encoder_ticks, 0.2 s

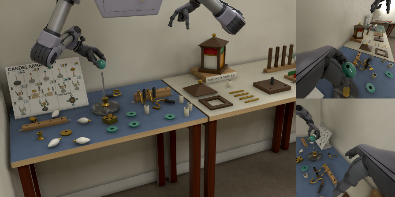R joints 4 47 129 82 -83 -6, 394 -255 438, -21 25 -95, 66 75 5, 96, tips 15 -12 123, 26 105 124, 5 106 125, -11 40 66, -27 38 60. L joints -28 27 131 60 -65 -1, 282 189 282, -25 -52 -82, -91 42 1, 44, tips 14 -16 124, 23 -75 125, 5 -75 125, -12 -42 56, -28 -40 51. Torso joints 772. Base. Camera -1501 -37 831, 92 -1 -40, -3 -100 -5
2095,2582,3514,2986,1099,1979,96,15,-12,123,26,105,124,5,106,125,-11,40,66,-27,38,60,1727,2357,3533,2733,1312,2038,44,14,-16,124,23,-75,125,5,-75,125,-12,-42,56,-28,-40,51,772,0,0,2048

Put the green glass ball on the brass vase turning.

2095,2584,3513,2987,1100,1979,96,15,-12,123,26,105,124,5,106,125,-11,40,66,-27,38,61,1726,2347,3519,2733,1314,2019,30,17,-43,118,22,-62,122,5,-62,121,-11,-41,56,-27,-40,51,772,0,0,2048
